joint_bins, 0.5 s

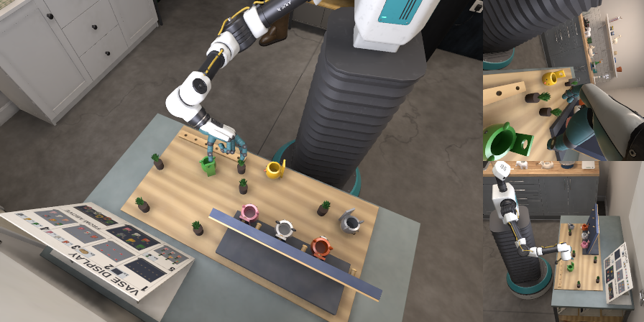R joints 13 54 82 102 -87 -119, 438 -418 141, 49 19 -85, -26 96 7, 86, tips 15 -4 124, 23 98 125, 7 98 125, -10 40 66, -21 39 59. Torso joints 443. Base. Camera 884 -269 914, -49 -11 -86, -21 98 -1

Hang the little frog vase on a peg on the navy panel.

96 157 96 165 142 62 230 128 128 128 128 128 128 128 128 128 128 128 128 128 128 128 128 128 128 128
